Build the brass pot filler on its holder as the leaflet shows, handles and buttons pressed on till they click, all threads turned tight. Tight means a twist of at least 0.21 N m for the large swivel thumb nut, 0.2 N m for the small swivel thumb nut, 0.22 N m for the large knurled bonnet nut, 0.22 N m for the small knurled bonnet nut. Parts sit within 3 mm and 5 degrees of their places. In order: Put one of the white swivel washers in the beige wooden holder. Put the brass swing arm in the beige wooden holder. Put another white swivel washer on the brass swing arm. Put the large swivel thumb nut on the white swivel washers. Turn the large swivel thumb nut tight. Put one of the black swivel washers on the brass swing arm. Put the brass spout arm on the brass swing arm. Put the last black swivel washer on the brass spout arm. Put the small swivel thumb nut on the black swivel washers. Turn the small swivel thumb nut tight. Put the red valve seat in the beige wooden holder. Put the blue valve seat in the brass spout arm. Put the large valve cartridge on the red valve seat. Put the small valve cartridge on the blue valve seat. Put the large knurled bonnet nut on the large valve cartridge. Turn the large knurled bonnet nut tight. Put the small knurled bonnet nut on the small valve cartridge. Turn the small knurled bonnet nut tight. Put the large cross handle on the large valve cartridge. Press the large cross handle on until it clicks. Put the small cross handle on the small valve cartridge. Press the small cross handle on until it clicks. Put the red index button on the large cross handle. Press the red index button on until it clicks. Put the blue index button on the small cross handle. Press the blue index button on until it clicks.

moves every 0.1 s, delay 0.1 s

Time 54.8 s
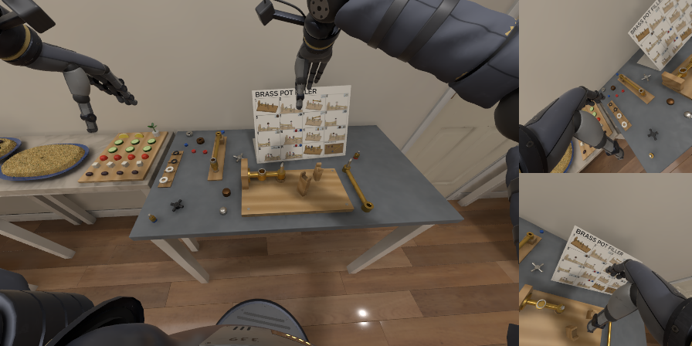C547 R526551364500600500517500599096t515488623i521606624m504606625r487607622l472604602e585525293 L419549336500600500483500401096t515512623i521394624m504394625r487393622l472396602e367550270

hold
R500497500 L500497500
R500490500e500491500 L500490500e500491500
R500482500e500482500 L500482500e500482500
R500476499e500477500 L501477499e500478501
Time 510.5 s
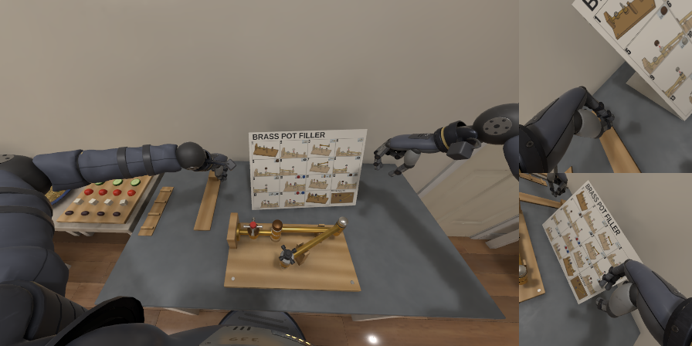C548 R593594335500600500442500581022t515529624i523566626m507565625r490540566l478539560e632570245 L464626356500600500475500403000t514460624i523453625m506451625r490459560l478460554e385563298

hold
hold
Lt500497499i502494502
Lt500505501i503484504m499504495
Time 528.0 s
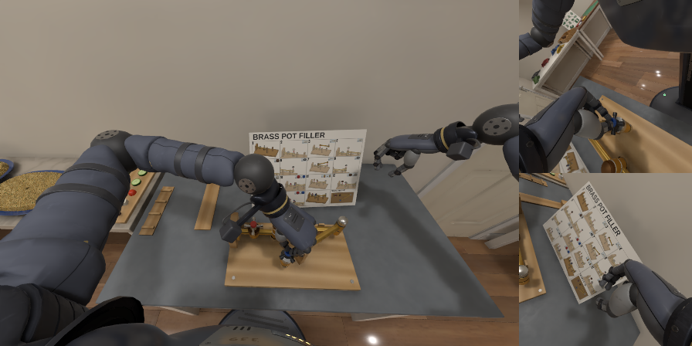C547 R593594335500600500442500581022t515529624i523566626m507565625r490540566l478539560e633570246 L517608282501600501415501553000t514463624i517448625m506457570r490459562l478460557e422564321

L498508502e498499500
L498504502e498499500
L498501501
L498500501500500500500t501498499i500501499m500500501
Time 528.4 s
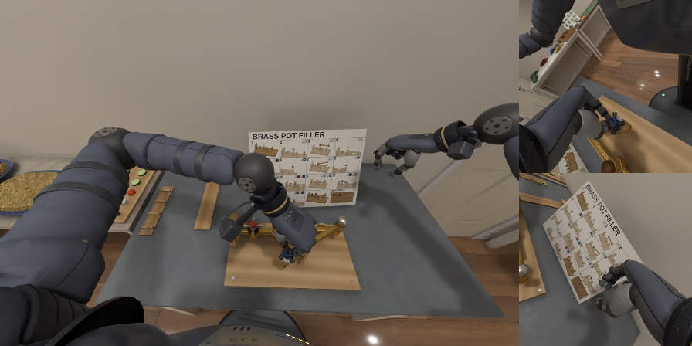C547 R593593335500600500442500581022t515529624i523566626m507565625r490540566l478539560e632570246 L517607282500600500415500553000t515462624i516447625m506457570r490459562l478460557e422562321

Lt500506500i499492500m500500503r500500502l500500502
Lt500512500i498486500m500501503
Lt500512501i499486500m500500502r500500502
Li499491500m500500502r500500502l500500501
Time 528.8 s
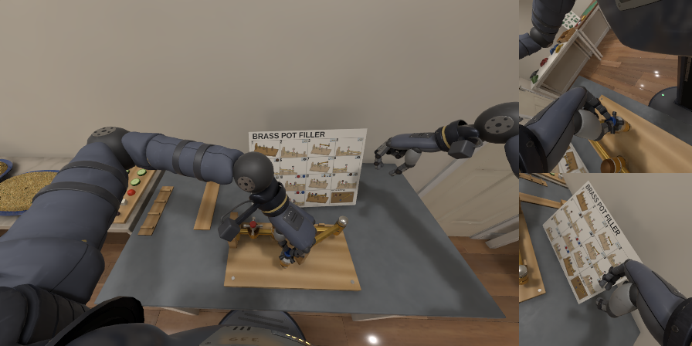C547 R593593335500600500442500581022t515529624i523566626m507565625r490540566l478539560e632570246 L516607282500600500415500553005t515468624i515438625m506457573r490459564l478460558e422562320

hold
Lr500501501
Lt500501500l501500501
L500500500
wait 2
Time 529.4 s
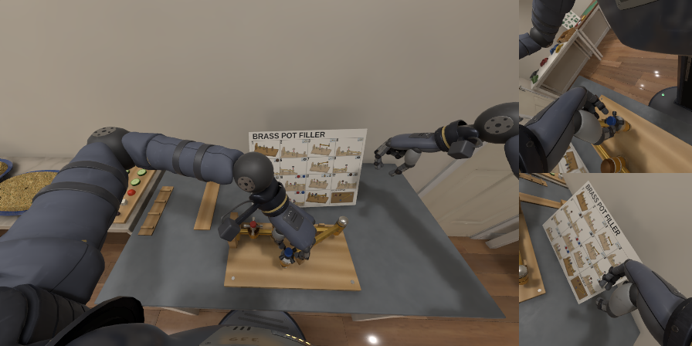C547 R593593335500600500442500581022t515529624i523566626m507565625r490540566l478539560e632570245 L517607282500600500415500553014t515474625i515433625m506457574r490460566l479460560e422562320

L500492500t500509500i500492500
L499483500t500512500i500488500
L493474500
L487468501
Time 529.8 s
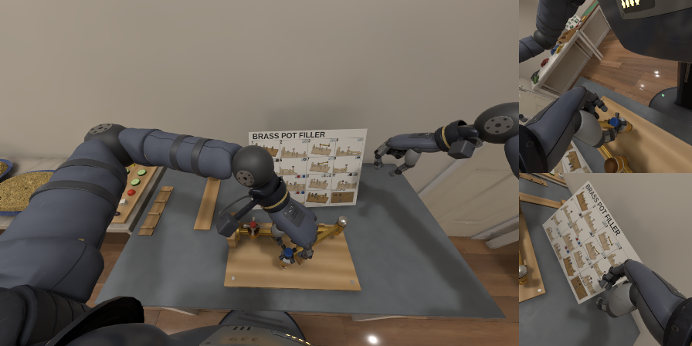C547 R593593335500600500442500581022t515529624i523566626m507565625r490540566l478539560e632570245 L515600282500600500415500553029t515484625i515422625m506457574r490460566l479460560e420559320

L481465503
L477465504
L477469504
L481474504e480487492
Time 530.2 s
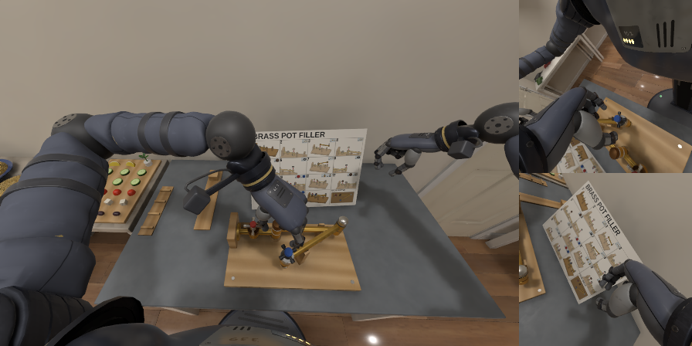C547 R593593335500600500442500581022t515529624i523566626m507565625r490540566l478539560e632570245 L506585284500600500415500553032t515485625i515421625m506457574r490460566l479460560e412552317

L486482503
L491489501
L495495500
hold
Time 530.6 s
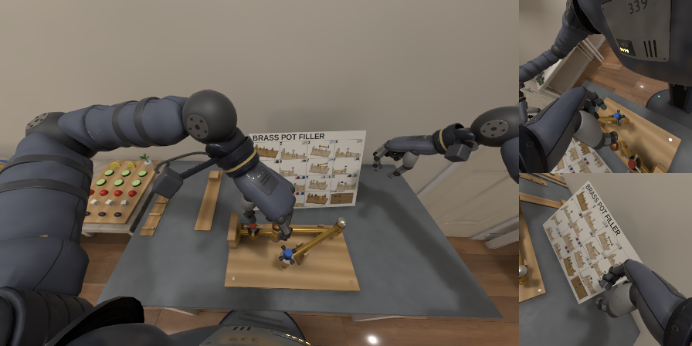C547 R593595335500600500442500581022t515529624i523566626m507565625r490540566l478539560e632570245 L502581285500600500415500553032t515485625i515421625m506457574r490460566l479460560e407551315

hold
hold
hold
hold
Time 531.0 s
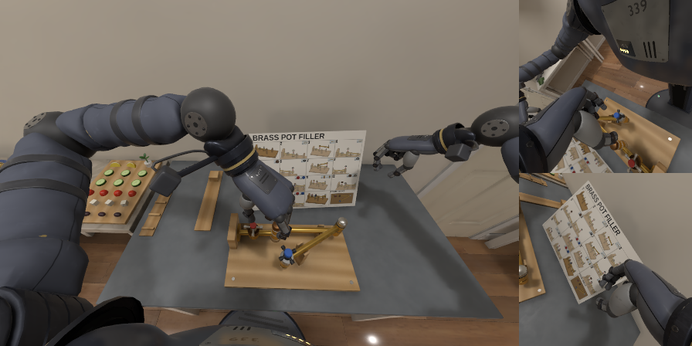C547 R593595335500600500442500581022t515529624i523566626m507565625r490540566l478539560e632570245 L502581285500600500415500553032t515485625i515421625m506457574r490460566l479460560e407551315

hold
hold
hold
hold
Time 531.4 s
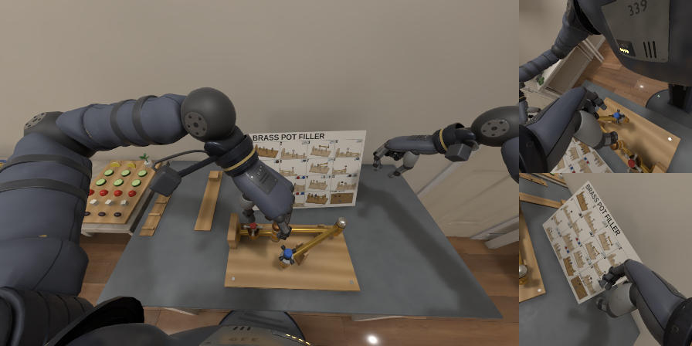C547 R593595335500600500442500581022t515529624i523566626m507565625r490540566l478539560e632570245 L502581285500600500415500553032t515485625i515421625m506457574r490460566l479460560e407551315

hold
hold
hold
hold
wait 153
done
